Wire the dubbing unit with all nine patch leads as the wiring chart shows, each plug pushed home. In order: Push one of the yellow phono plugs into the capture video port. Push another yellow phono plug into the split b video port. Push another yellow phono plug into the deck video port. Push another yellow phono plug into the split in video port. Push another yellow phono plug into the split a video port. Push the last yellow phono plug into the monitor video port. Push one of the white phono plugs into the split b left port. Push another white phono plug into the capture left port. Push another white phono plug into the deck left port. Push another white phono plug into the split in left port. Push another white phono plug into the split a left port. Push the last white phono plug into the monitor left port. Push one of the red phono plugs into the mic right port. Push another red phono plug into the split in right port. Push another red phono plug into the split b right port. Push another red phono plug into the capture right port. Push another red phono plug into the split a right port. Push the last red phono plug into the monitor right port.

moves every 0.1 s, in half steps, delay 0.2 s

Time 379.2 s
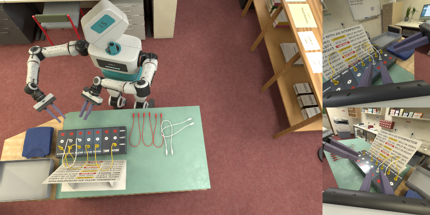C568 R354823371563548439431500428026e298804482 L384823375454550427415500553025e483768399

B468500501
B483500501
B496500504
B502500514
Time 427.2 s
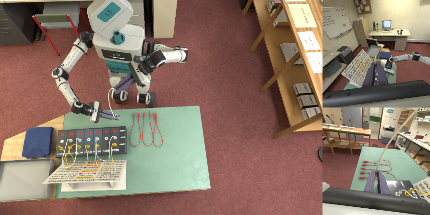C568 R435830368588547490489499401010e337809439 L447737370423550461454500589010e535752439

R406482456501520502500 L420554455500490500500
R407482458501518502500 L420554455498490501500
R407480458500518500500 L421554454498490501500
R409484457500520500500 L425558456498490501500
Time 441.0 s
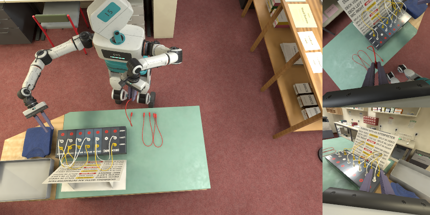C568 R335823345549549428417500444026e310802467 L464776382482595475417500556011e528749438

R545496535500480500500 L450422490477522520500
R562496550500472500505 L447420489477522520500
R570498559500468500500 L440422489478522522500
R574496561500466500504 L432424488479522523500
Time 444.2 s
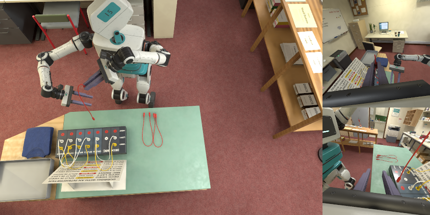C568 R395821395587550498498500400045e311805465 L415728374421550465459500591011e509748432

hold
hold
hold
hold
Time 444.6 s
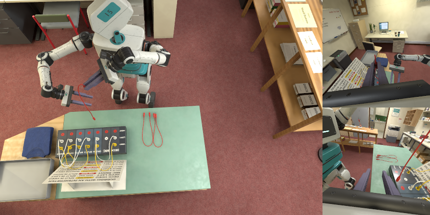C568 R395821395587550498498500400045e311805465 L415728374421550465459500591011e509748432

hold
hold
hold
hold
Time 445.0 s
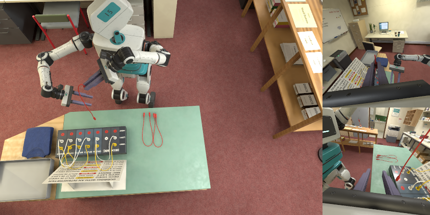C568 R395821395587550498498500400045e311805465 L415728374421550465459500591011e509748432

hold
hold
hold
hold
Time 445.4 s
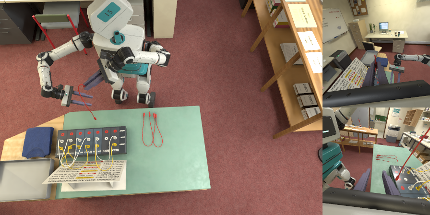C568 R395821395587550498498500400045e311805465 L415728374421550465459500591011e509748432

hold
hold
hold
hold
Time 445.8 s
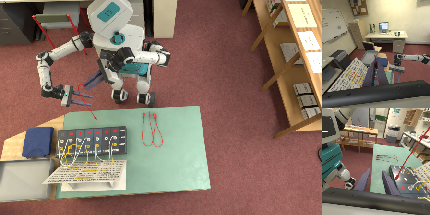C568 R395821395587550498498500400045e311805465 L415728374421550465459500591011e509748432

hold
hold
hold
hold
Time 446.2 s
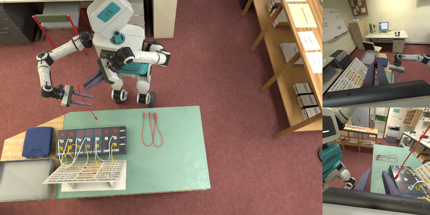C568 R395821395587550498498500400045e311805465 L415728374421550465459500591011e509748432

hold
hold
hold
hold
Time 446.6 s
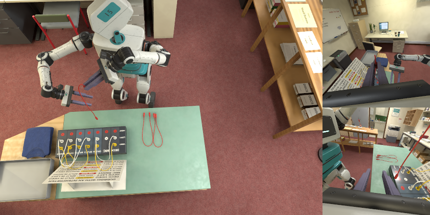C568 R395821395587550498498500400045e311805465 L415728374421550465459500591011e509748432

hold
hold
hold
hold
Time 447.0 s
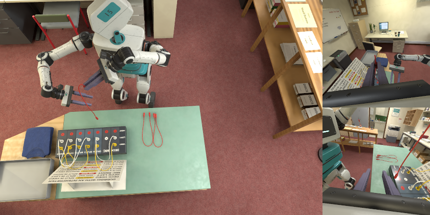C568 R395821395587550498498500400045e311805465 L415728374421550465459500591011e509748432

hold
hold
hold
hold
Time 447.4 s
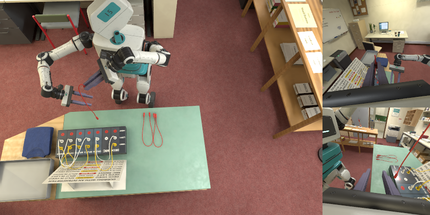C568 R395821395587550498498500400045e311805465 L415728374421550465459500591011e509748432

hold
hold
R500502486
R499506469499498498500
R498514446498498497500
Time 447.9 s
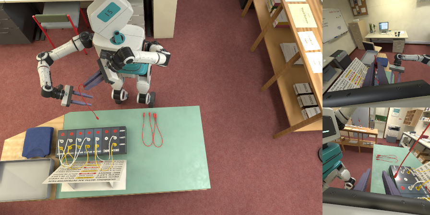C568 R395821395587550498498500400045e312805464 L415728374421550465459500591011e509748432

R498518425497500495500
R501520418495502496500
R503520421495502496500e548500446
R506518441497500495500
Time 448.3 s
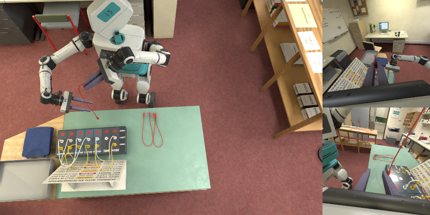C568 R394824381588547498499498400045e320807453 L415728374421550465459500591011e509747432

R511514462
R512510482
R511504495498502501500
R506502498
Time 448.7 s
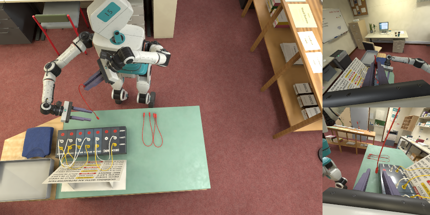C568 R396828370590544498499496400045e328808446 L415729374421550465459500591011e510747431

hold
hold
hold
hold
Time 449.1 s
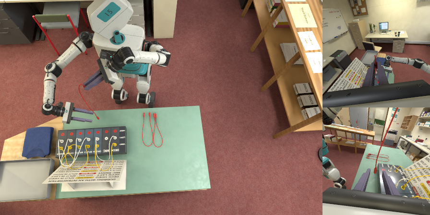C568 R397828370589545497499496400045e328808446 L415729374421550465459500591011e510747431

R508504502500500500496
R518508502499500498489
R529512500
R534514501501500497485
R532514501
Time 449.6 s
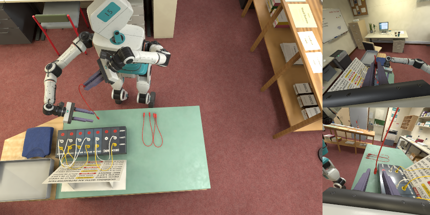C568 R400829370590544496498495400045e328809446 L415728374421550465459500591011e510747431

R522510500
R510506501
hold
R500500500
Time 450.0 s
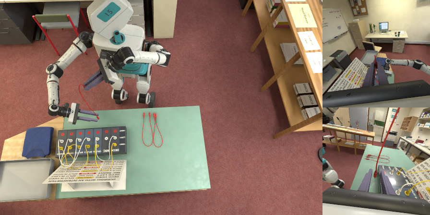C568 R406832370590543497498496400030e329811445 L415728374421550465459500591011e510747431

R500500500500500500470
hold
hold
hold
hold
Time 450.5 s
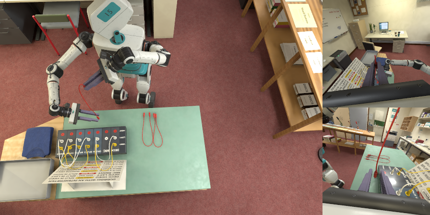C568 R406832370590543497498496400012e329811445 L415728374421550465459500591011e510747431

hold
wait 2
R500494493500504500500 L503514493502498496500
R498486482500508500500 L505532482503496491500
R496476472501514502500 L510556467506496484500
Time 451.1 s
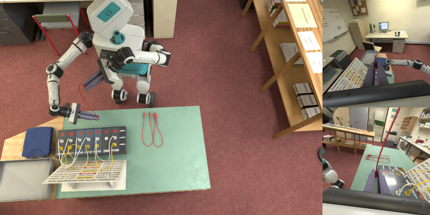C568 R406831369590543495496496400011e329811445 L415731373422552464458500591011e509747431

R493470461501520502500 L513578455510494479500
R492466455501524502500 L516592451513492477500
R492464452501526502500 L518596447512490475500
R493466454501526502500 L516596451511490476500
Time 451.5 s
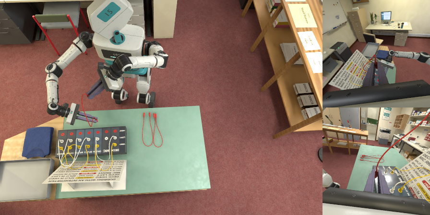C568 R404824360588545482481497402011e329807445 L418748363434566466454499589011e505750428

R493474457501524502500 L513596455509490482500
R492486462501524502500 L509598463506492491500
R493494468501522502500 L505598468502492499500
R495498470503522501500 L503600472498492504500e554538484
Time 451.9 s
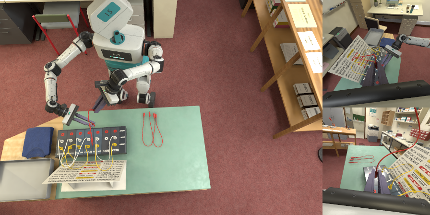C568 R403820351582546466463498407011e328803445 L421770353444575466448500585011e503756423

R493502471503522501500 L502600474496494505500e552538487
R494502473501522502500e494484502 L501600476496494505500
R493504471501522502500e495482503 L501600476496492505500
R494504473501520502500 L501600476497492507500
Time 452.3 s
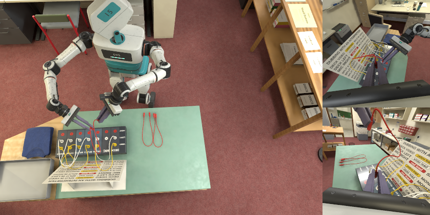C568 R401820345576547455450499413011e327801446 L421790348443573461444500583011e514765420

R492504474503520501500 L501600476497492507500
R495506477503520501500 L500598478494494506500
R496510483501520502500 L497596485493494507500
R498524504501516502500 L491590501491494511500
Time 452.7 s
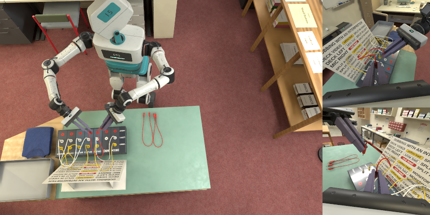C568 R400821340568549445437500422011e327798446 L421813343443569456439500579011e520775417

R503540527500510500500 L486580522488496515500e528518503
R507552539500504500500 L483566535487498516500e523506506
R507556543 L482558541488500515500
R507560539 L484556537490502514500
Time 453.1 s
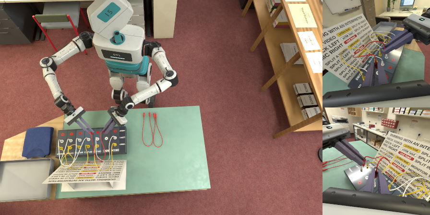C568 R401831345562549439431500428011e322798450 L417832348437557447436501577011e525779417

R506558527 L489554527492502510500
R506550516 L494546513496500505500
R502532506 L499530503
R498516501 L500514500
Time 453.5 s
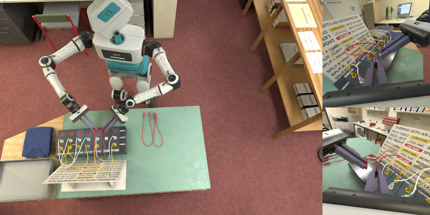C568 R402842350563550440431500428011e319802454 L415843353433551446437500578011e529792416

L499504498
R500502500
hold
L500500500
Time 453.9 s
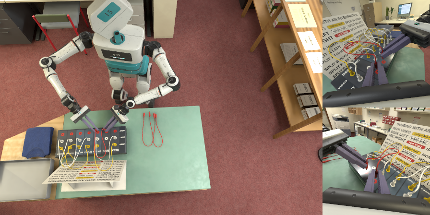C568 R402844350563550440431500428011e319803454 L415844352433551445437500577011e529793416

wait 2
R500504500 L501504502499500503500
R498508501 L501510502
R498514501 L501514502498500501500
R498516501501500497500 L500516500498500501500
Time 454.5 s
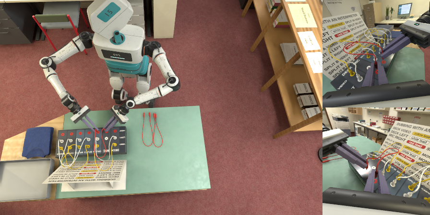C568 R402844350563550440431500428011e319803454 L415845353433550445437500577011e529795416

R498516501 L500518500
R498518501 L502516499
R500520500 L502520499
R501524502 L500524500
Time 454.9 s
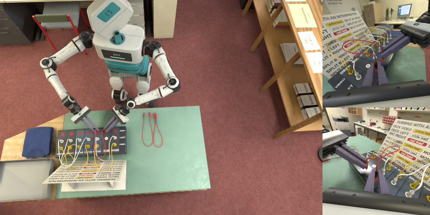C568 R401848351563549440431501428011e319806454 L415849353432549445437500578011e530799416

R502532499501500502500 L500532500
R502536499 L500534500
R502538499 L500538500e493510497
R502538499 L500538500
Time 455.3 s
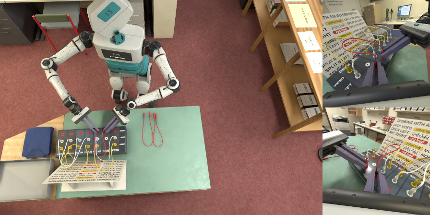C568 R401850351563547439431500428011e319808454 L416851353432546444437501578011e530803416

R502524499 L500526500505500497500
R502518499 L500518500
R502508499 L500508500
R500502500 L500502500
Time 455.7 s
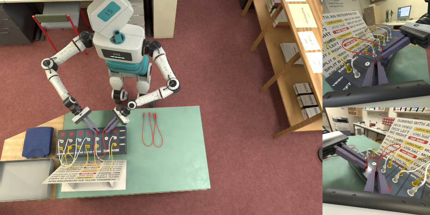C568 R401851351563548439431500428011e319808454 L415852353431546444437501578011e530804416

R500500500 L500500500
hold
hold
R500498500500500500515 L501500502502500499515
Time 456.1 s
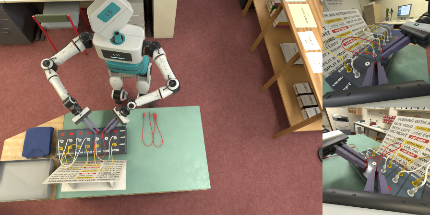C568 R401851351563549440431500428011e319808454 L415852353432548445437500578011e530802416

hold
hold
hold
hold
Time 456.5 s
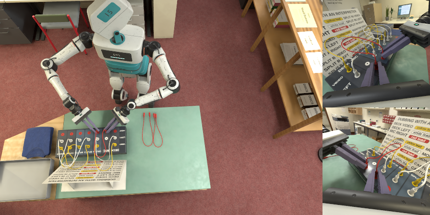C568 R401851351563549440431500428025e319807454 L416852353432549445437500578026e530801416

R500502500
R498498504 L504496502
R491494511 L511490509
R481482518 L521480517500498500500
R473466525 L530464523501496497500
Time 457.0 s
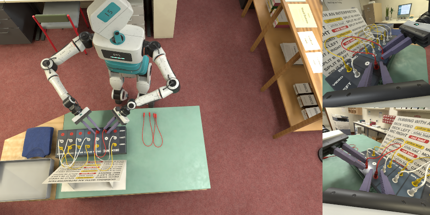C568 R400850352563549440431500428026e318807455 L417851354432549445437500578026e531801417

R473448528 L534446523506490494500e523446516
R475430524 L530426521509482492500e509424513
R481420518 L527420516513476487503e494422509
R486418514 L529422512516474485500e484424508
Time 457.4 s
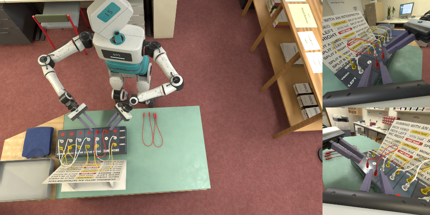C568 R395841357563549440431500428026e313802462 L423841358437552442432500574026e536790420

R491430511 L536442515519476485500e483432511
R494450506 L548470518522476483500
R498474504 L559496521524478482500
R500490500 L568516522525480483500
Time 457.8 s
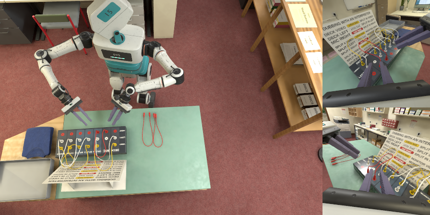C568 R392824360563549440431500428026e311796465 L432826362457568440418500558029e533776423

L573524523526480485500
L574526525528480484500
L570526526529480486500
L565524526530482487500
